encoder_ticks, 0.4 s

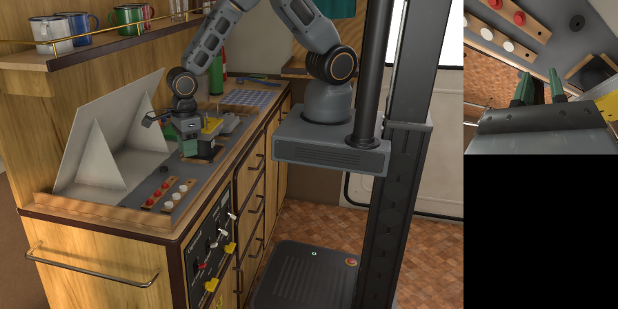R joints -42 35 107 0 39 -5, 388 299 908, 0 -1 -100, 73 -68 0, 29. Torso joints 537. Base. Camera -80 1121 1341, 34 -83 -44, -93 -37 -2
1566,2444,3266,2047,2487,1993,29,537,0,0,2048

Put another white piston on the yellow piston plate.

1488,2557,3158,2049,2477,1904,29,537,0,0,2048
